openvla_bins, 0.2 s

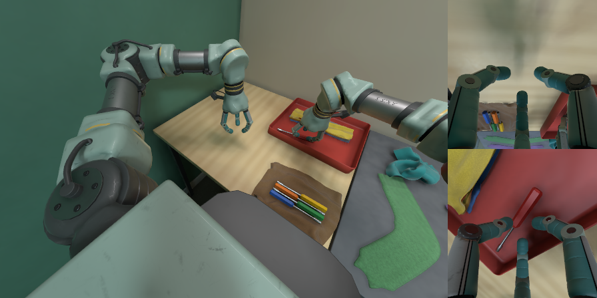R 328 -64 609, 12 37 92, -43 86 -28, 32, tips 0 -24 147, 21 12 147, -21 12 147. L 53 -85 582, 13 67 73, 9 -75 66, 39, tips 0 28 147, 24 -14 147, -24 -14 146. Base. Camera 481, 0 -64 -77

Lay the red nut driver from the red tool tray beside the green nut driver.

129 130 131 126 131 128 58 128 128 128 128 128 128 128 128 128 128 128 128 128 128 128 71 128 128 128 128 128 128 128 128 128 128 128 128
